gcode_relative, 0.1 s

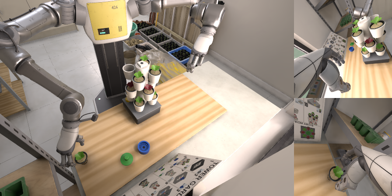R 750 -331 113, 0 0 -100, 79 -61 0, 74, tips 11 6 134, 25 96 136, 7 96 136, -11 44 71. L 605 296 319, 0 0 -100, -67 74 0, 68, tips 12 -9 134, 25 -93 135, 7 -93 135, -11 -44 71. Camera 1094 -166 795, -59 27 -76, 38 92 3

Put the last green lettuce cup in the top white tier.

T1 G91 G1 X0.0 Y0.1 Z-9.0 A0.0 B0.0 C0.0 S66.6
T1 M100 (thumb) 0.0 2.0 0.0
T1 M100 (index) 0.0 -1.0 0.0
T1 M100 (middle) 0.0 -1.0 0.0
T2 G91 G1 X0.0 Y0.0 Z0.0 A0.0 B0.0 C0.0 S67.8
